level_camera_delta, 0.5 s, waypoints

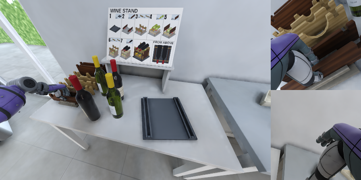R 441 117 215, 22 92 32, 52 -39 76, 96, tips 15 -12 123, 21 106 124, 4 106 125, -13 107 122. L -466 453 411, 0 100 1, -21 1 -98, 7, tips 15 -35 124, 20 -57 125, 4 -57 126, -12 -57 122. Base. Head 0 43. Camera 512, 0 68 73, 100 0 0

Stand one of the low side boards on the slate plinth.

R500500500 L506427498498498499493t501484494i500508497m501508497r500503499 B500500500
